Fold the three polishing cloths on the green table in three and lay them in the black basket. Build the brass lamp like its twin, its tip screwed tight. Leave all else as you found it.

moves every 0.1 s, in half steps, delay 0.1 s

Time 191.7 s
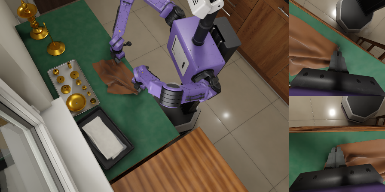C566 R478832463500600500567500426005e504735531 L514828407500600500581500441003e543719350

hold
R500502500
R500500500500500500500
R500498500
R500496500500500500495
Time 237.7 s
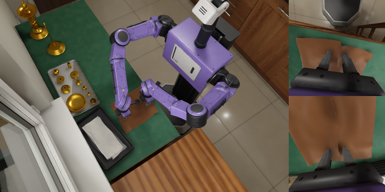C566 R489832365499600501555501417037e484742441 L524832389499600501554501416038e574738333

R497512505501500498495 L496510502500500500494
L495508504
R495510504501500498494 L498508503500500500494
R495510507 L497508505
R495510507500500500495 L497508505500500500496
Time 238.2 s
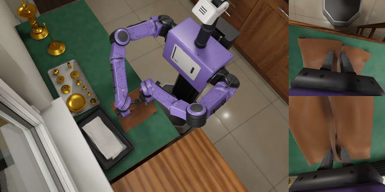C566 R489832366499600501555501416027e484742441 L524832389499600501554501416027e574738334

R495510507 L494508505
R495510507500500500495 L495508504501498498495
R494510505501500498500 L494508505
R494510505501500498495 L495508504500500500496
R495510507 L494506505
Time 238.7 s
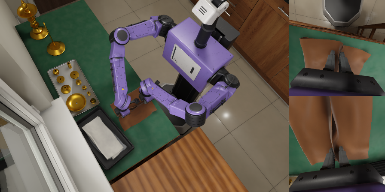C566 R488832367498600501555501416017e483742442 L523832390500600501555501416017e573738334

R495510507501500498493 L495508504500500500493
R495510507501500498493 L495508507500500500493
R494510505 L495508507
L495508507500500500500
hold
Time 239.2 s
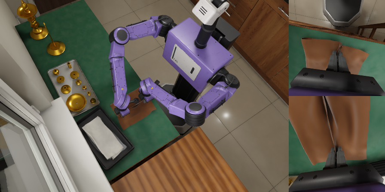C566 R488832368499600501555501416008e483742443 L523832391499600501554501416008e572738335

hold
hold
hold
R495510504500500500500 L497506505
R498510503
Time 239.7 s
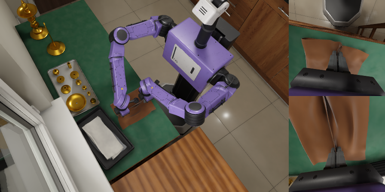C566 R488832368499600501555501417006e483742443 L523832391499600501555501416008e572738336

R498508503 L498504503
R498506503 L498502503
R498504503 L497500501
R498502503499500497500 L497496501498498499500
R498500503 L497494501
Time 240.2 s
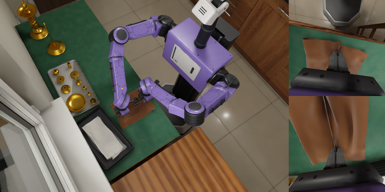C566 R487832368499600501555501417006e482741444 L522832391499600501555501416005e572737336

R499496502 L500494500
R499494502 L500492500
R500492500 L500492500
R500488500 L500488500
R500484500 L500484500
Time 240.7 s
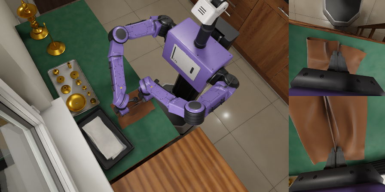C566 R487831369500600500555500417006e482741444 L522830391500600500555500417004e572736336

R500476500 L500476500
R500468500 L500468500501500498495e511486495
R501456498 L502458501e513482495
R501452498 L502452501e513480495
R500454500 L502454501
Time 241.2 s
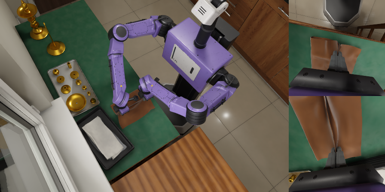C566 R487825368500600500555500417006e482738446 L522825391500600501555500417003e574733336

R500464500 L501464498
R500478500 L500480500
hold
hold
L500500500
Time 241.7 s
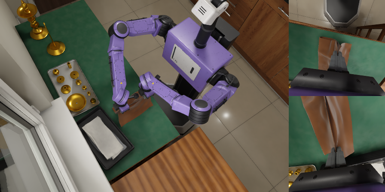C566 R487818368500600500555500417006e483734447 L522818391501600501555500417003e576729335

hold
hold
hold
hold
hold
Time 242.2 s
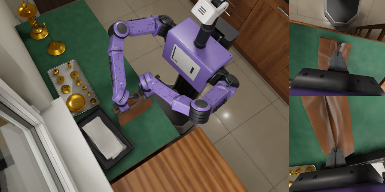C566 R487818368500600500555500417006e483734447 L522818391501600501555500417003e576729335

hold
hold
R500484500 L500484500
R500464500499500502500 L500466500499500502500
R500440500 L500444500e517474500
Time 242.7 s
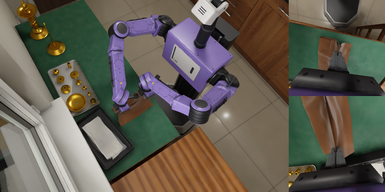C566 R487818368500600501555500417006e483734447 L522817391501600501555500417003e576729335

R500428500 L500432500499502502500e520472499
R498422499500506500500 L499426497500506500500e524472497
R496424499500512500500 L501426491500512500500e525470495
R492426502500522500500 L506430477498520499500e531478487
R488432504500530500500 L509432462498530499500
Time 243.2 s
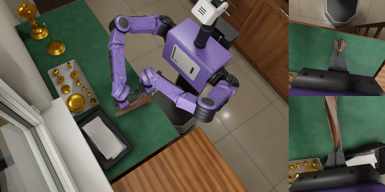C566 R487803368500600500553500415006e484727450 L522803391499600500553500415003e580723335

R485446504498534499500 L510446454498536499500
R482460502498536499490 L505458450498538499500
R480472501498538499500 L501472450497538498500
R479478503498538499500 L495478448497536498500e519516476
R480484501496538499500 L490484447496536499500e516520477
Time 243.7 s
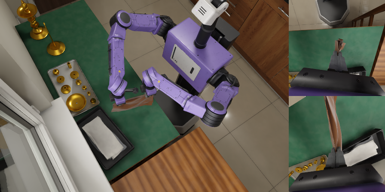C566 R484792369500600499530499405005e486723452 L523792381500600499530499404003e588721330

R478486500496538499500 L488486446496538499500e515522479
R481488496496538499500 L487488445494538501500e511518483
R481488496494536501500 L485490444493538500500e510518485
R481490496494536501500 L481492443493536500500e507518486
R479492498492536502500 L476492443493536500500e503520488
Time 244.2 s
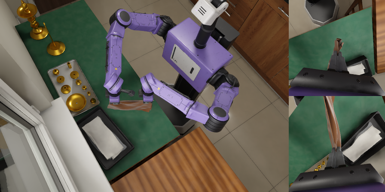C566 R479788369500600496501496400003e485722454 L521788369499600496501496400003e591726325

R478492497493538500500 L472492442493536500500e502520489
R479494495492538502500 L470494441492538502500e500522490
R481494492493538503500 L467496441492538502500e500524490
R481496492493536503500 L467496441493538503500e497526491
R482496490493536503500 L465496442492536504500e496526492
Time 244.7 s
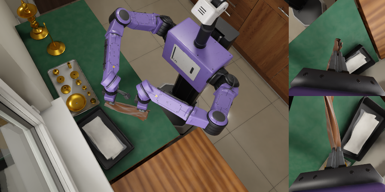C566 R475787368497600491473490404003e485722456 L515787356497600491473491404003e591730323

R481496489491536503500 L462496442491536506500e495524494
R482496488491536506500 L458496445490536508500e493524495
R482496488490536508500 L456496443490536508500e493526495
R482496488490536508500 L453496444490536508500e489528498
R481496485490536508500 L452496443490536508500e486526500
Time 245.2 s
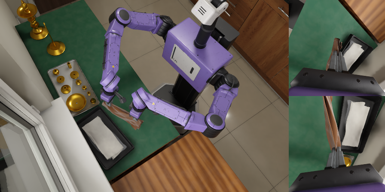C566 R471786365491599486449483416003e485722456 L506786344490599487448484416003e590736322

R481498485491536506500 L448498445490536508500e484528501
R483498486491534506500 L448498448490534508500e483526503
R486500488492530504500 L456498455491528506500e485524504
R490498490495522504500 L467500467494522505500
R495498494496512502500 L481500482
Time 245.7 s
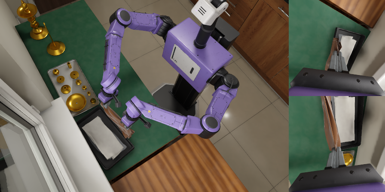C566 R467786362482597483430475433003e485721454 L495786332482597484429476433003e586742322

hold
hold
L500498500
hold
hold
